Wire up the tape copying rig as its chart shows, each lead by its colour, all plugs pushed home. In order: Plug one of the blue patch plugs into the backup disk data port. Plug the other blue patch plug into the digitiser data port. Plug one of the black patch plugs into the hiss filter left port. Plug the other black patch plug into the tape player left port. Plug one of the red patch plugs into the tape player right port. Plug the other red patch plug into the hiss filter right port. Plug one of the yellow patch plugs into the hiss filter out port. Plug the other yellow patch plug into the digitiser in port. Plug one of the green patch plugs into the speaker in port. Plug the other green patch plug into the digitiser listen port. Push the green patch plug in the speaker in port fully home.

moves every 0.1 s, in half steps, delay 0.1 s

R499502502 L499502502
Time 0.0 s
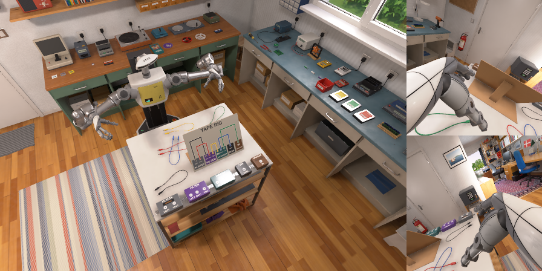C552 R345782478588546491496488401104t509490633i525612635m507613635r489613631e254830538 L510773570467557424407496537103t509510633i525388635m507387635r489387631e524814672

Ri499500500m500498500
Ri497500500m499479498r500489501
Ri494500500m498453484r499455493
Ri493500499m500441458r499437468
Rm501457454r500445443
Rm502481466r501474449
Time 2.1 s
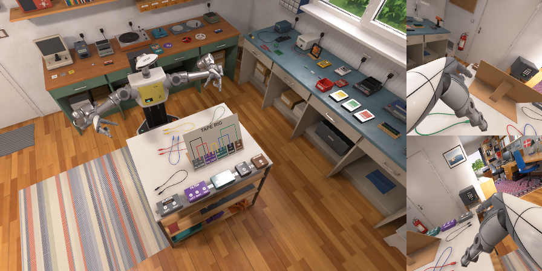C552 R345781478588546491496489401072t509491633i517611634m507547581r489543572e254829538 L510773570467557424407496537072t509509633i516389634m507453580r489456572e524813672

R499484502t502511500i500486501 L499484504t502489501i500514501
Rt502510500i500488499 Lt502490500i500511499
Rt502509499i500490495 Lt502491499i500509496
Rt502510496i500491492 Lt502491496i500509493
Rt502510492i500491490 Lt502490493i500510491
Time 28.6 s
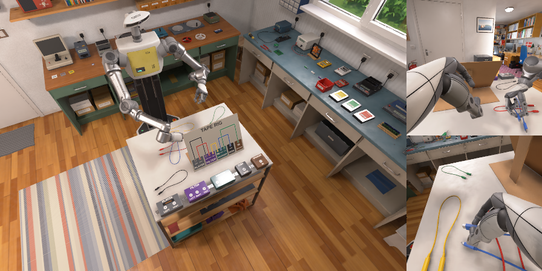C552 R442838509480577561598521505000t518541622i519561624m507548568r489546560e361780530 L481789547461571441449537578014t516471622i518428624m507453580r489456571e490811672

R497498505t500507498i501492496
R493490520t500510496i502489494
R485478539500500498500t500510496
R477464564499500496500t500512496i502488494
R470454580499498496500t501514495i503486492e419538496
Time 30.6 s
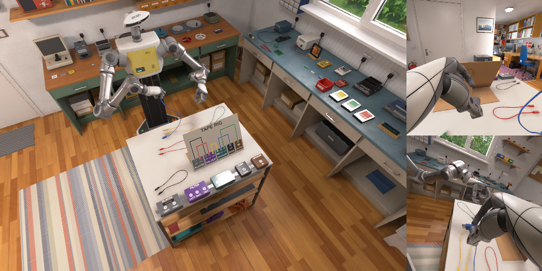C552 R416765543518596522597479512000t518542622i519561624m507549568r489546560e316779520 L481789547461571441449537578014t516471622i518428624m507453580r489456571e490811672

R490398476469498483500t502523489e509430469
R495400470467500485500t501520490i504479486e511426470
R498402468468502487500t500515494i503483491m500500499r500501499e510424473
R500404465466502488500t499509496i502489494e513422476
R501406465467502490500t500509496e517424479
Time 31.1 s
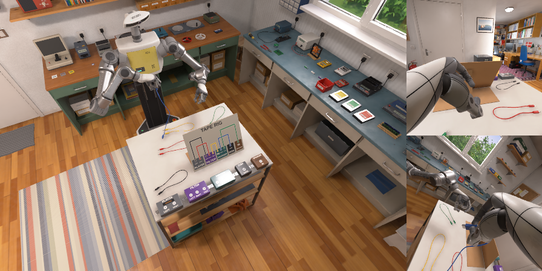C552 R416739533530595494594472519000t518542622i520561624m507549567r489547559e318761513 L481788547461571441449537578014t516471622i518428624m507453580r489456571e490811672

R505408462465502492500t500510496r500500501
R510410456466502494500t500511496i502488494m500500501
R511412452468502496500t500511496
R508416449468504498500t500514495i502486492
R500418444470504497500t500516493i502483490
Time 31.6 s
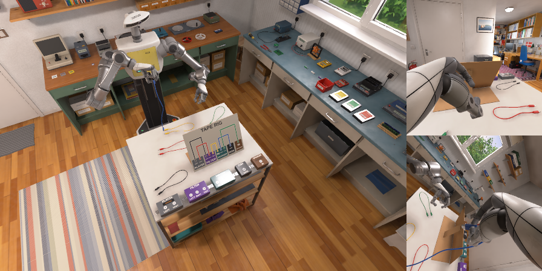C552 R419717522534589469593474525000t518542622i521560624m507549568r489547560e322744510 L481789547461571441449537578014t516471622i518428624m507453580r489456571e490811672

R494420442473504499500t501518492i503481489
R487420439475504500500t501521491i503479487
R483420438477504500500t501523489i504477485
R478420437477502500500t501523489
R476422438480502501500t501523489
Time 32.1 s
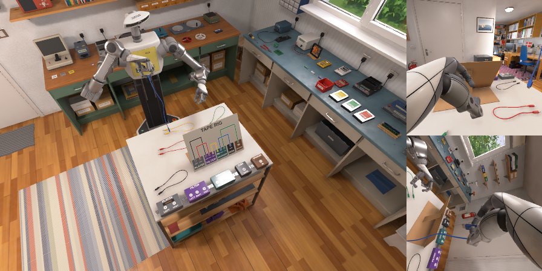C552 R417696505532580449594479528000t518542622i520560624m507549568r489547560e322727509 L481789547461571441449537578014t516471622i518428624m507453580r489456571e490811672

R472424439482504502500t501523489
R470426437482504502500t501523489
R466428436484504502500t501523489
R463428435486502501500t501522489
R461428435486502501500t501522489
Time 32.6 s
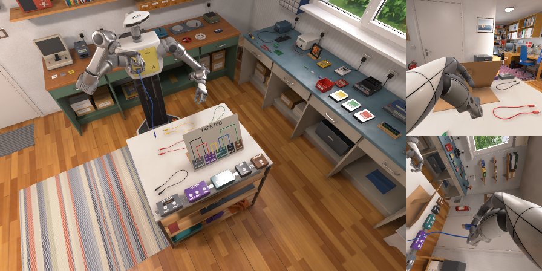C552 R410676487529572437595486528000t518543622i520560624m507549568r489547560e321713511 L481789547461571441449537578014t516471622i518428624m507453580r489456571e490811672

R462428437486504501500t501522489
R462430437486504503500t501523489
R460430438486502503500t501523489
R459430436486502503500t501523489
R460432438488504501500t501522489
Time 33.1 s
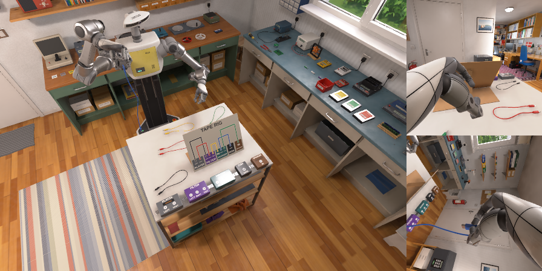C552 R399655468526565429596492528000t518542622i520560624m507549568r489547560e323696517 L481789547461571441449537578014t516471622i518428624m507453580r489456571e490811672

R467444451490504500500t501522489
R475460467490502502500t501523489
R485480483t501523489
Rt501523489
Rt501520490i504479486
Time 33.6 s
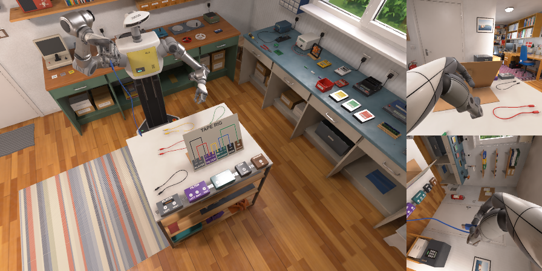C552 R394645459525562425596495528000t518542622i520560624m507549568r489547560e326686521 L481789547461571441449537578014t516471622i518428624m507453580r489456571e490811672

Rt500515493i503484490m500500499r500500499
Rt499509496i501489494
Rt499510496i502489494
Rt499510496
Rt499510496r500500501
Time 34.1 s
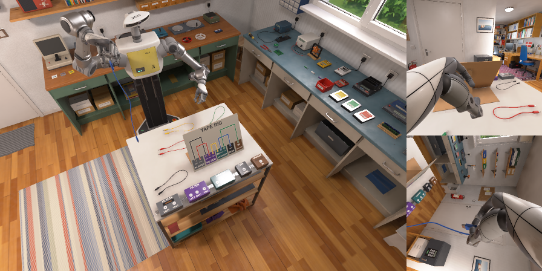C552 R394646459524561425596495527000t518542622i519560624m507549567r489547559e326687521 L481789547461571441449537578014t516471622i518428624m507453580r489456571e490811672

Rt499510496m500500501
Rt499511496
Rt499511496
Rt499511496
Rt499511496
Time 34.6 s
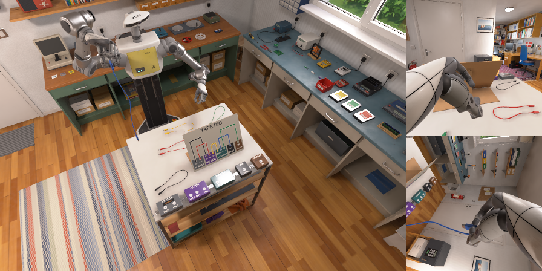C552 R394646459524562425596495527000t518542622i519560623m507549568r489547560e326687521 L481789547461571441449537578014t516471622i518428624m507453580r489456571e490811672

Rt499511496
Rt499511496
Rt499511496
Rt499511496
Rt499511496
